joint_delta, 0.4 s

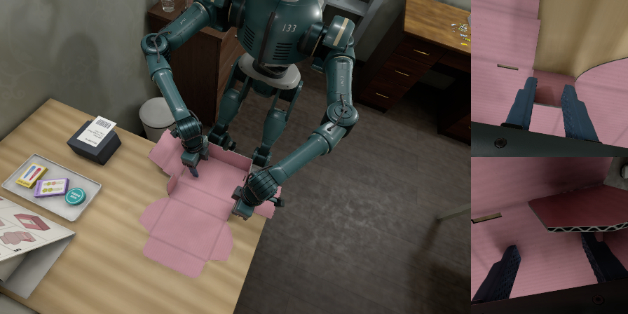R joints 80 18 -95 71 -89 71 -40, 531 -36 816, -1 19 -98, -100 -5 0, 69. L joints 87 20 -98 47 -77 76 -62, 627 158 867, 3 -19 -98, 100 5 2, 29. Torso joints 353. Base. Camera 900 179 1632, -49 -12 -86, -43 90 12

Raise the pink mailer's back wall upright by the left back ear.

R491499495496493489497501 L482512495504494487491558 B500500500
